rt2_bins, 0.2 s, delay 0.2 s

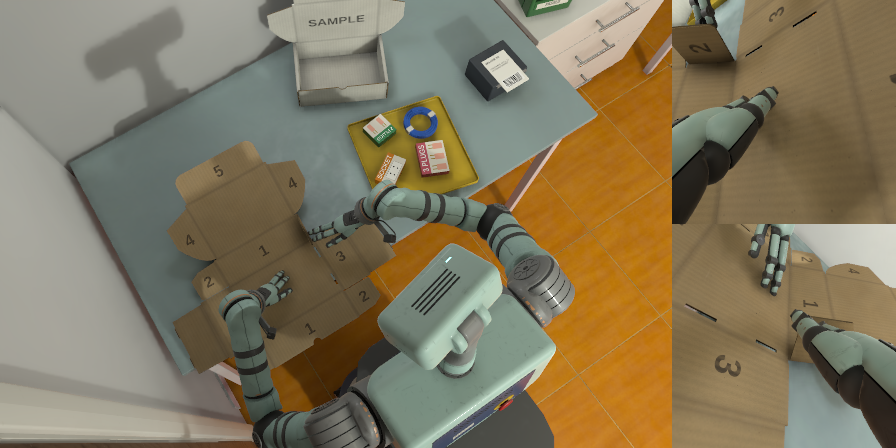R 463 -35 825, 0 -1 -100, 46 89 -1, 24, tips 47 87 62, 23 119 83, 3 129 86. L 423 223 788, -9 16 -98, -52 83 19, 25, tips 46 -87 63, 23 -120 81, 3 -129 85. Base. Camera 46 227 2256, 30 -17 -94, -55 -84 -2

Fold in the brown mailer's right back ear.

0 132 145 119 115 137 115 175 128 128 128 128 129 127 128 131 126 128 128 128 128 128 128 222 128 128 128 128 128 128 128 128 128 128 128 128
